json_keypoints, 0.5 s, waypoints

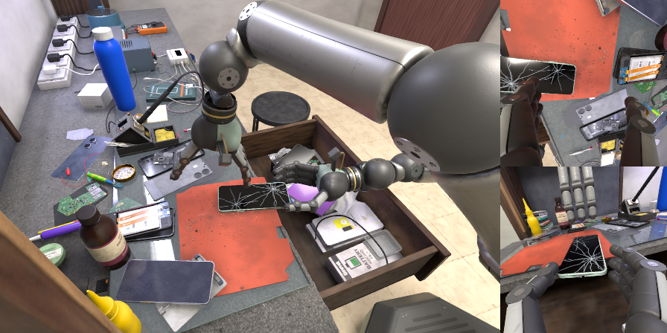R 378 508 12, 0 100 -9, 100 -1 -9, 78, tips 0 -49 145, 23 47 147, 0 47 147, -23 47 147. L 388 676 92, 1 15 -99, 2 99 15, 126, tips 0 75 145, 23 -74 147, 0 -74 147, -23 -74 147. Camera -27 682 514, 70 -15 -70, -19 -98 2
{"right": {"points": [378.1, 388.6, 22.9, 329.2, 508.6, 16.8, 427.3, 507.7, 8.2], "thumb": [0.0, -49.0, 145.4], "index": [23.0, 47.4, 146.6], "middle": [0.0, 47.2, 146.9], "ring": [-23.0, 47.2, 146.7]}, "left": {"points": [387.2, 657.2, 210.9, 389.3, 747.8, 103.6, 386.3, 603.5, 81.1], "thumb": [0.0, 75.2, 145.3], "index": [23.0, -73.9, 146.8], "middle": [0.0, -73.9, 146.8], "ring": [-23.0, -73.9, 146.8]}}

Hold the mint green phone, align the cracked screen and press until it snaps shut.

{"right": {"points": [377.0, 388.0, 21.3, 329.9, 508.0, 13.3, 425.0, 507.2, 9.1], "thumb": [0.0, -48.5, 145.3], "index": [23.0, 42.4, 146.6], "middle": [0.0, 43.2, 146.9], "ring": [-23.0, 42.3, 146.7]}, "left": {"points": [387.1, 657.3, 210.8, 389.2, 747.9, 103.5, 386.3, 603.6, 81.0], "thumb": [0.0, 75.6, 145.3], "index": [23.0, -73.7, 146.9], "middle": [0.0, -73.6, 146.8], "ring": [-23.0, -73.3, 146.8]}}
